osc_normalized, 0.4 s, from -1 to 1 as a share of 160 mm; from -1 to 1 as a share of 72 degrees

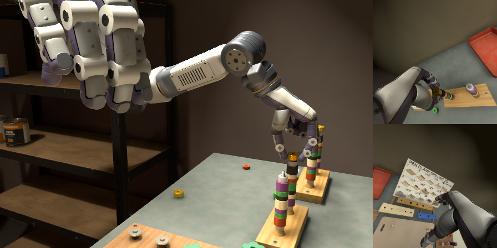R 633 53 355, 0 0 -100, 100 0 0, 96, tips 15 -12 123, 21 106 124, 4 106 125, -13 107 122, -28 104 102. L 537 538 152, -1 0 -100, -77 -64 0, 18, tips 16 -30 124, 24 -63 125, 6 -64 125, -10 -40 61, -21 -40 55. Camera 870 -72 387, -70 67 -25, 69 72 0

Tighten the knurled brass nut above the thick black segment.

[0.000, 0.000, 0.000, 0.000, 0.000, 0.000, -1.00, 0.000, 0.000, 0.000, 0.000, 0.000, 0.000, 0.000, 0.000, 0.000, 0.000, 0.000, 0.000, 0.000, 0.000, 0.000, 0.001, 0.003, 0.000, 0.003, 0.000, -0.605, 0.94, -0.001, -0.006, -0.006, 0.000, 0.000, 0.000, 0.001, 0.011, -0.003, 0.001, -0.006, -0.014, -0.005, 0.003, -0.012]
